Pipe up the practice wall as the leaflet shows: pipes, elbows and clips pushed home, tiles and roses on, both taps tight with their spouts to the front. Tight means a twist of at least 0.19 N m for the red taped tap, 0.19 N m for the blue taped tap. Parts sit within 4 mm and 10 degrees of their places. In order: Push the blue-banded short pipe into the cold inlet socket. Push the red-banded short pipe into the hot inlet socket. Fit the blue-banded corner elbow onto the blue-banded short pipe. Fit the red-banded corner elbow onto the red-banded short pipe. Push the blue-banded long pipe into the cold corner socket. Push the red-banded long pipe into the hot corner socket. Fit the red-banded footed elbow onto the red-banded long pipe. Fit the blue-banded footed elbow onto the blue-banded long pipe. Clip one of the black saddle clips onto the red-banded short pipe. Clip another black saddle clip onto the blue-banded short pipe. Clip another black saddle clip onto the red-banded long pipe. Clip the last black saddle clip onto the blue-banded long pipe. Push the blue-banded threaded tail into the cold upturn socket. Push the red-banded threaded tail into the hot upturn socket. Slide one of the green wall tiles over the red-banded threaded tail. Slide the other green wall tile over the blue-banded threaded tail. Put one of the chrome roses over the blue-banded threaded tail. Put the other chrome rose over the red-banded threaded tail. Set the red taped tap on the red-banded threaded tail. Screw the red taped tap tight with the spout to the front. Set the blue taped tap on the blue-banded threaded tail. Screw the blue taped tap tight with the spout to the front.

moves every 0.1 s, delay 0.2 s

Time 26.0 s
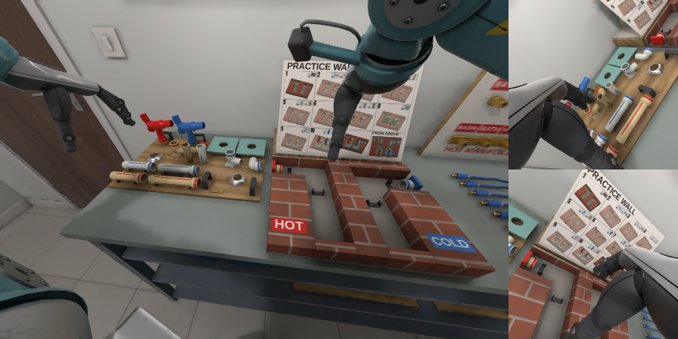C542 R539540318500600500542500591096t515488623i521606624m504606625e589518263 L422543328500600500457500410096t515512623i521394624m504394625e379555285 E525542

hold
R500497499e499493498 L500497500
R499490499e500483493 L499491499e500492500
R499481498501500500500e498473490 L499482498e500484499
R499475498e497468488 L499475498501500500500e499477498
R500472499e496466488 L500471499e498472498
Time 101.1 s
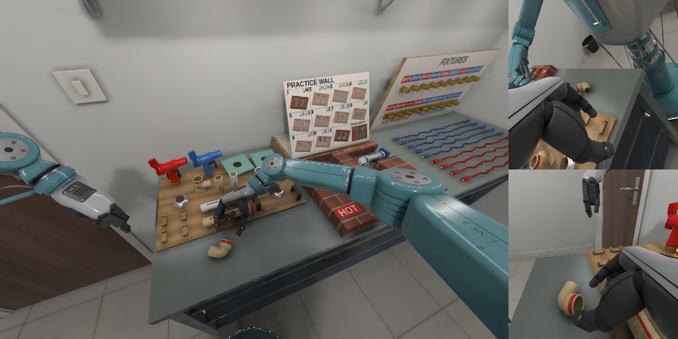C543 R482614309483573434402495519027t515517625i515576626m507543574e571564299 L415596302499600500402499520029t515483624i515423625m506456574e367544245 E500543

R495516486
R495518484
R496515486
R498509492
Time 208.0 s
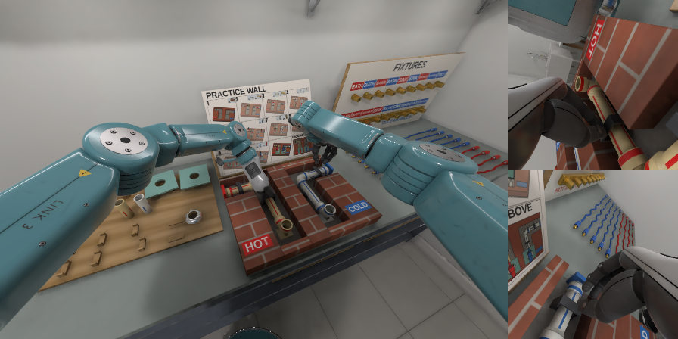C543 R563602372503600499596498528011t516534624i524560625m507560625e573551302 L512611340545588516465501594000t515459624i517450625m507456571e447544303 E500543

L500480499t501501499i500497499m500501503
L500488500t501506500i499491500m500500505
Lt500506501i499491501
Lt500505501i499493501
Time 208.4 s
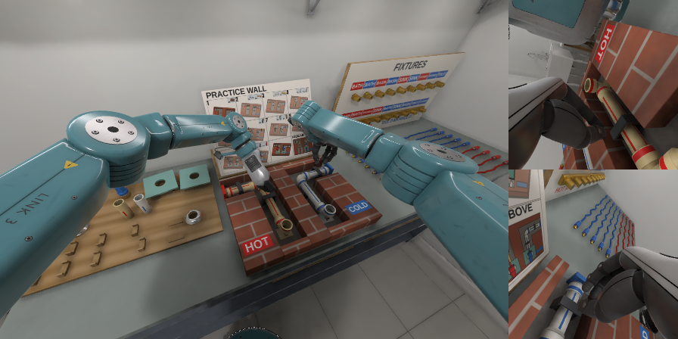C543 R563602372503600499596498528011t516534624i524560625m507560625e573551302 L512604340544588516465500594000t515460624i517449625m507457570e445539303 E500543

hold
L500499500
L500492500
L500485500
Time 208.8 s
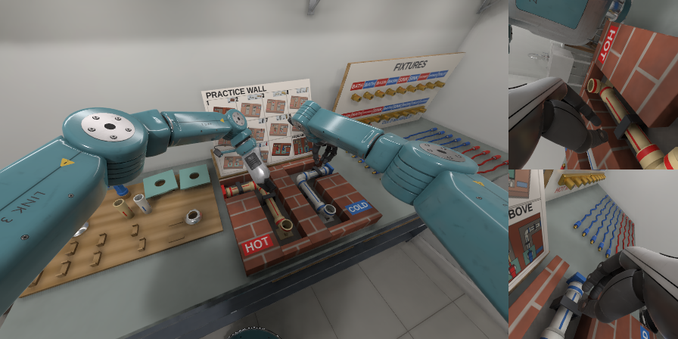C543 R563602372503600499596498528011t516534624i524560625m507560625e573551302 L512603340544588516465501594003t515466624i516440626m507456574e445538303 E500543

L500488500
hold
hold
hold
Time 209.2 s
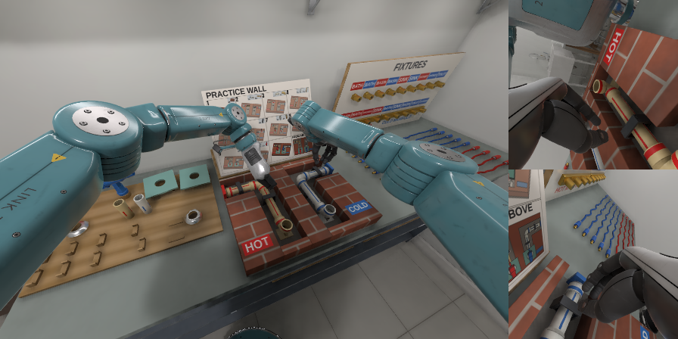C543 R563602372503600499596498528011t516534624i524560625m507560625e573551302 L512598340544588516465501594003t515466624i516440626m507456574e444536303 E500543

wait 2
L500500500500499499500
L499500501500498496500
L497498502500495493500
L494497503500493490500e477497500
L492495504500490487500e469496498
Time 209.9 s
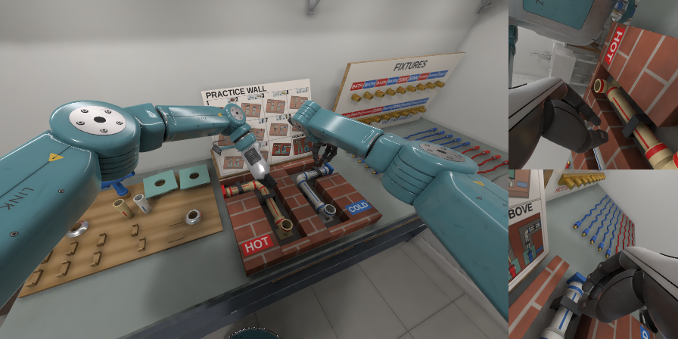C543 R563602372503600499596498528011t516534624i524560625m507560625e573551302 L512598340546587517463501593003t515466624i516440626m507456574e442536303 E500543

L490492504500487485500e461498496
L487489504500483484500e454500493
L482486505500481483500e450500488
L477485504499479484500e449500484
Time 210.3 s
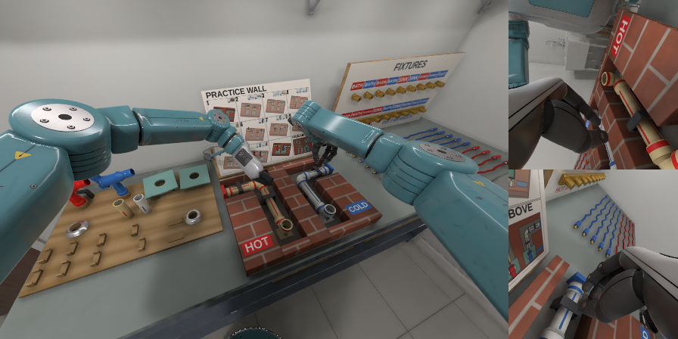C543 R563602372503600499596498528011t516534624i524560625m507560625e573551302 L509596342558578524451509587003t515466624i516440626m507456574e430535302 E500543

L473485502498477485500e449500480
L470486500498476487500e448503475
L467488497497476490500e451504472
L467490493496477493500e456503470
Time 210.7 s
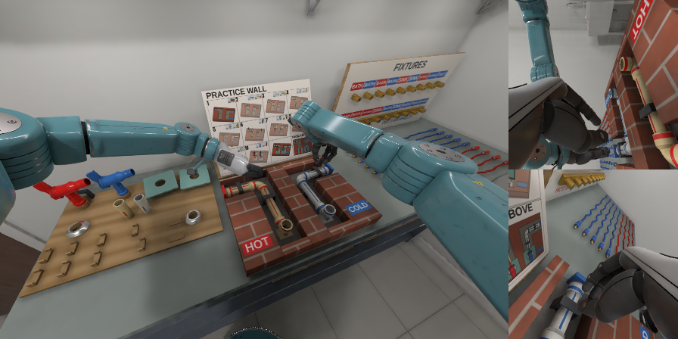C543 R563603372503600499596498528011t516534624i524560625m507560625e573551302 L501589344564564543430524568003t515466624i516440626m507456574e408535296 E500543

L468492490495479495500e463502470
L471495487495482497500e469503471
L475497486495485498500e474503473
L479499487496488499500
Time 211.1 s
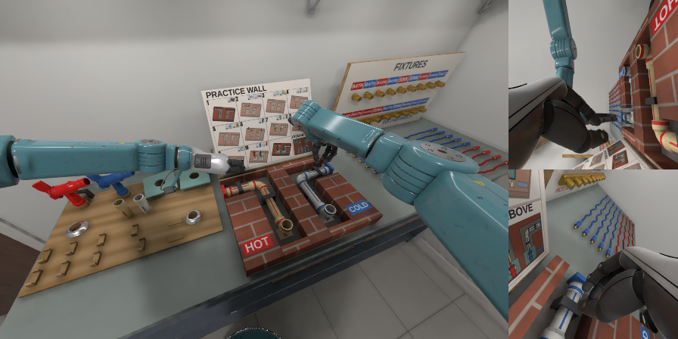C543 R563602372503600499596498528011t516534624i524560625m507560625e573551302 L486584342553560560415535539003t515466624i516440626m507456574e389536283 E500543

L485500490497492500500
L491500493498495500500
hold
hold
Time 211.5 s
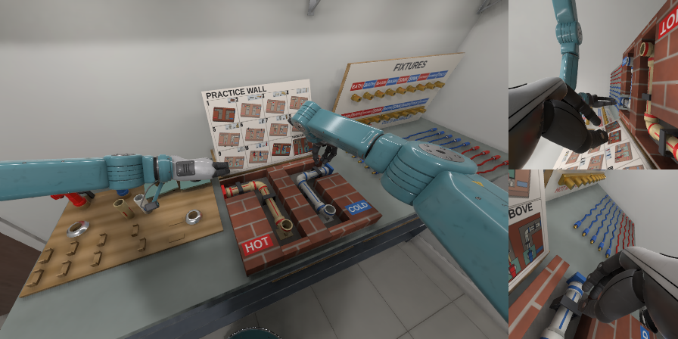C543 R563603372503600499596498528011t516534624i524560625m507560625e573551302 L477584337542563565410539520003t515466624i516440626m507456574e380537274 E500543

L500500500
hold
hold
L499500502499499500500
L497497507496495500500
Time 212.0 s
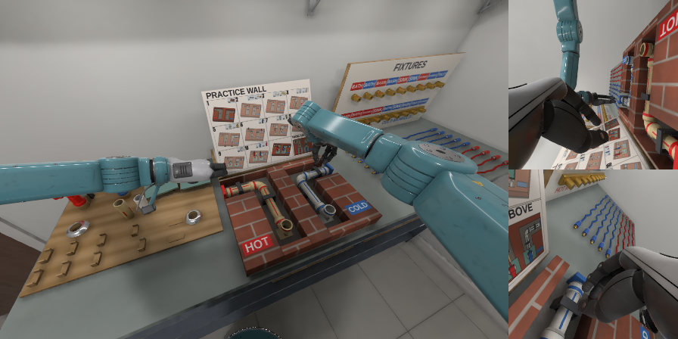C543 R563603373503600499596498528011t516534624i524560625m507560625e573551302 L476584336541564566410539519003t515466624i516440626m507456574e379538272 E500543

L492493513491488500500
L486489519486481499500
L480486523482474498500
L475483523478469497500
